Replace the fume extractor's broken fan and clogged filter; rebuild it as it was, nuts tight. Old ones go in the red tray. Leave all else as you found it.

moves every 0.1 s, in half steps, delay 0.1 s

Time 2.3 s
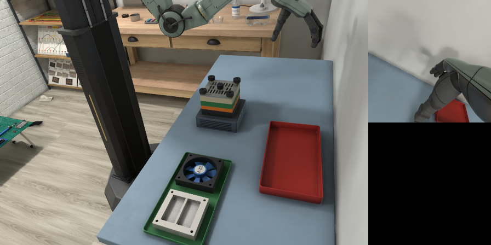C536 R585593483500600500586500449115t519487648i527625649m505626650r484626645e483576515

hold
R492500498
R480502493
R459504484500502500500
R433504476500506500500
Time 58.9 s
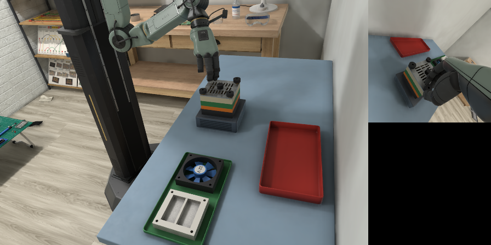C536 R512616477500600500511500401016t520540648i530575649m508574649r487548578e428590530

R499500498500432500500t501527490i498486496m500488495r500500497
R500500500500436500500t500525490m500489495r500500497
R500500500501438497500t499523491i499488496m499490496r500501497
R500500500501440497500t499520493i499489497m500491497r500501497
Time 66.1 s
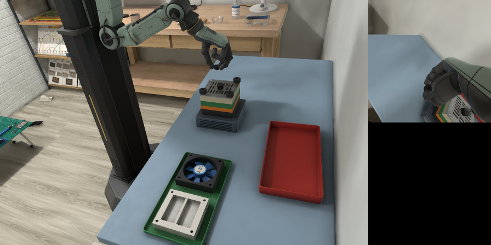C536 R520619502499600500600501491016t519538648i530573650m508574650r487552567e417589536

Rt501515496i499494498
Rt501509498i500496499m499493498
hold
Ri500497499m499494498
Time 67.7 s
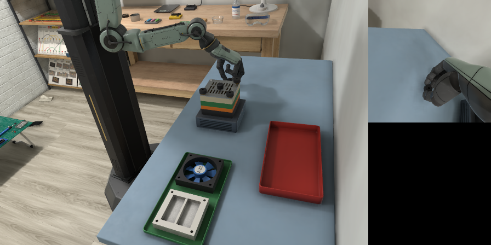C536 R535646519499600499599501484016t520538648i530573650m508574650r487552567e419589530

Rt501514496i499494498m499491496
Rt501512497i499496499m500493497
Rt501513496i499495498m500492497
Rt501515496i499494498
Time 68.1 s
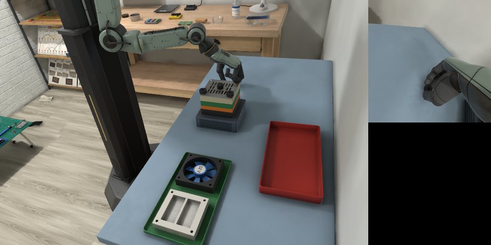C536 R534649519500600499599500484016t520538648i530573650m508574650r487552567e418589530

R500502500
Rt501512497i499496499m500494498
Rt500504499i500499500m500498499
Rt500499500i500501500m500501500
hold
Rt500499500i500501500m500501500
Ri500501500m500501500
Rt500497500i500503500m500503500
Rt500493500i500508500m500508500r500499503
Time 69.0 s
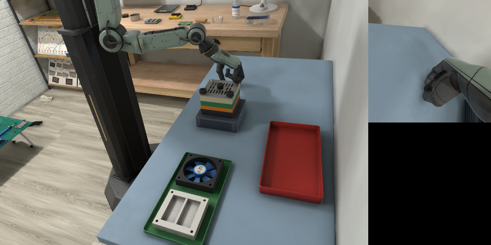C536 R534650519500600499599500484021t519535648i530575650m508576650r487552567e418589530

Rt500491500i500509500m500509500r500499506
Rm500506500r500499506
Rt500498500m500502500r500499507
Rr500499506
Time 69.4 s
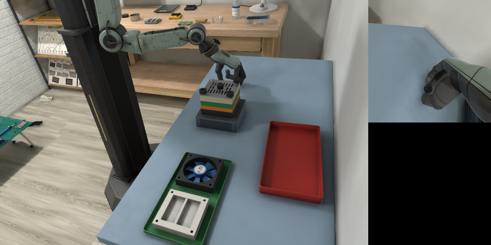C536 R534650519500600499599500484038t519527648i530584650m508585650r487550573e418589530

R500498500i500501500r500498505
R500490500
R500478500500502500500
R501458497
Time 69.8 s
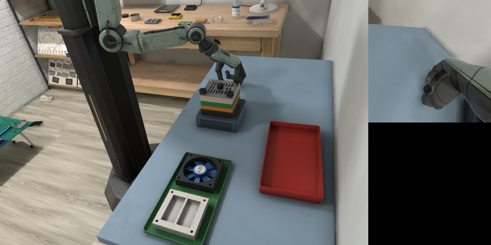C536 R534648519500600499599500484038t519527648i530585650m508585650r487548579e418589530

R498440492500506500500
R496424477500518500500
R493414460500530500500
R493410439501544502500
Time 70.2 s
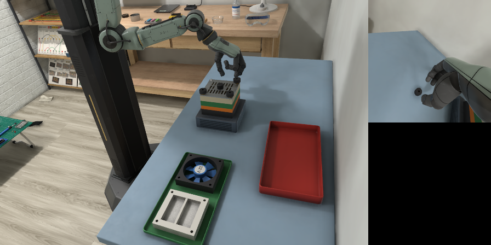C536 R534634515501600499597499474038t519527648i530585650m508585650r487548579e418589530

R490412423501558502500
R489416412499566503500
R487424408498568501500
R487444408498568501500
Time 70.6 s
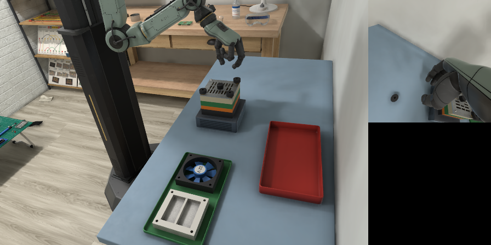C536 R531615498501600500577500436038t519527648i530585650m508585650r487548579e425590530

R487464408499570503500
R487482408498570504500
R488494407498568504500
R488500407499568503500
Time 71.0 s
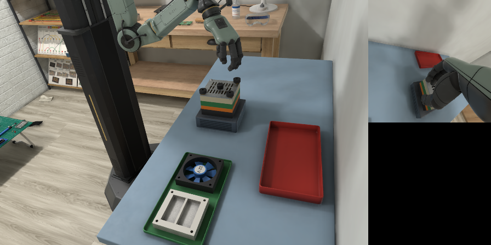C536 R528608479500600501534500406038t519527648i530585650m508585650r487548579e438590527

R487500408498570501500
R487500408497568502500
R489500412497566502500
R489500424498558501500
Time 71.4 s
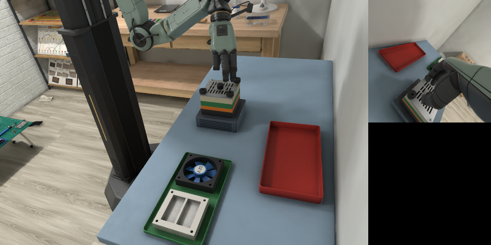C536 R526608459500600501484501401038t519527648i530585650m508585650r487548579e453588520

R490500439499546503500
R493500460499530503500
R497500479498516501500
hold
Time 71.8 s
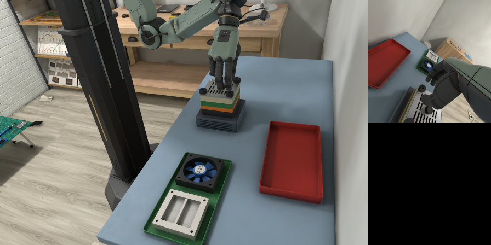C536 R524608447500600501455501411038t519527648i530585650m508585650r487548579e463584513

hold
hold
R502500499
hold
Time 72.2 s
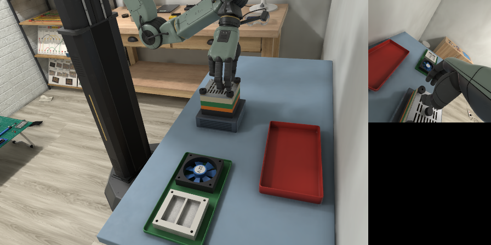C536 R524608447500600500454500411038t519527648i530585650m508585650r487548579e464584512

hold
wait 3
R501518495
R502536492499502498500
R501538495
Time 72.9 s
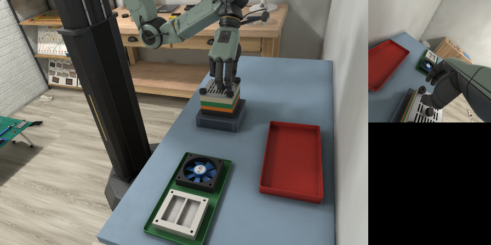C536 R524609446500600500454500411038t519527648i530585650m508585650r487548579e464584512

R502528499
R500518500
R500510500t500501500i500499500m500498500
Rt500505500i500496500m500494500
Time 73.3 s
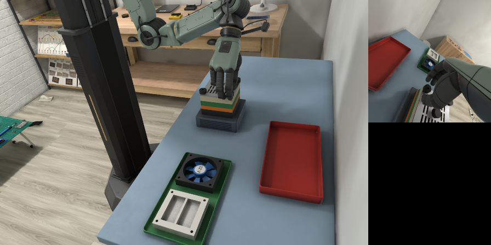C536 R524616445500600500453500412038t519527648i530585650m508585650r487548579e462585513

Rt500508500i500492500m500491500
Rt500510500i500490500m500494499
Rt500503500i500496500m500494499
Ri500496500m500496500
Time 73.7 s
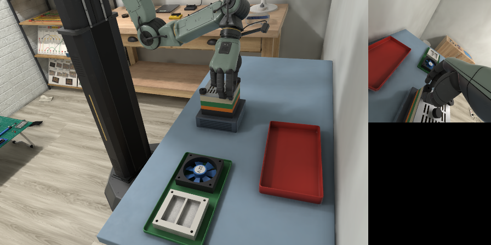C536 R524617445500600500453500412023t519535648i530577650m508577650r487548579e462585513

Rt501509498i500496499m500496499r500500499
Rt502524492i499489496m499490495r500500497
R501500502500496500500t503526491i498489496m499489495r500500496
R500500500500478500500t502524492i498489497m499489496r500500496
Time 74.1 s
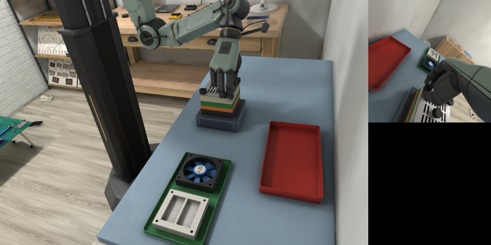C536 R524617445500600500453500412017t520537648i531573649m508574649r487548578e462585513

R497500499500456500500t502522493m500489496r500500497
R497500499500438500500t502520493i499490497r500500497
R498500501500426500500t501521493m500490496r500501497
R498500501500424500500r500501497
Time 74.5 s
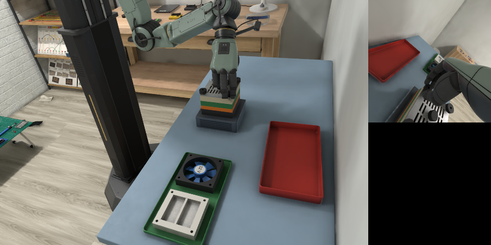C536 R524617445500600500482500402016t520538648i531573650m508573649r487548574e455587516

R498500501499426498500r500501497
R498500501499428498500t501520494i498491497m500491496r500501497
R497500499499432498500t501518494i498492497
R497500499502436499500r500501498
